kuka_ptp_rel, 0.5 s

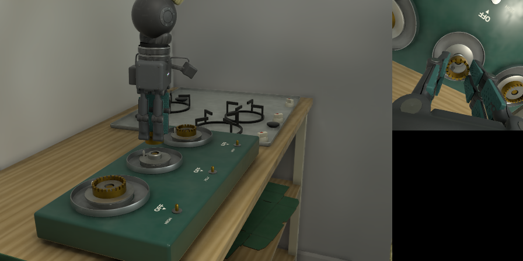R joints 127 -5 28 95 -35 -37 52, 744 69 142, 5 0 -100, 3 100 0, 37. Torso joints 715. Camera 545 884 417, 13 -94 -32, -99 -13 -1

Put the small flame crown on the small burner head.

PTP_REL {A1 -2.20, A2 -1.25, A3 -1.43, A4 -0.58, A5 -0.25, A6 2.31, A7 0.29}
GRIP(29.1)
